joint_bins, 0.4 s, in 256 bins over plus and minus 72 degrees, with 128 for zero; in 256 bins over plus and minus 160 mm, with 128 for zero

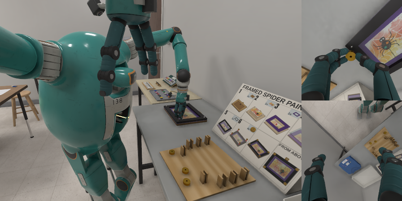R joints 95 81 -47 107 115 -115 -33, 370 -286 1195, 0 0 -100, 0 100 0, 126, tips 0 -75 146, 12 74 147, -12 74 147. L joints 97 82 -123 127 -103 48 145, 317 319 825, 0 0 -100, 16 99 0, 16, tips 0 17 145, 12 -16 146, -12 -17 146. Torso joints 484. Base. Camera 529 -545 1264, -39 84 -37, 91 42 -1

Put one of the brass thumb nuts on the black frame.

129 128 128 128 128 128 128 255 128 128 128 128 128 128 128 128 128 121 133 132 131 125 128 127 2 128 128 128 128 128 128 128 128 128 127 128 128 128
